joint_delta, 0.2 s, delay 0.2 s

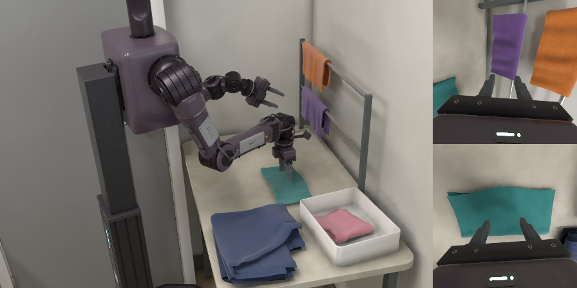R joints 19 -7 -24 68 7 -87 29, 523 -47 62, 2 -3 -100, -20 -98 2, 66. L joints 2 14 -11 109 -11 -46 -70, 614 158 266, 85 -17 -50, 49 -10 87, 43. Torso joints 880. Base. Camera -344 -1450 1081, 34 81 -47, 91 -42 -7

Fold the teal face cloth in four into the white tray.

R514489529420439562565500 L500500500499500502500500 T501 B500500500
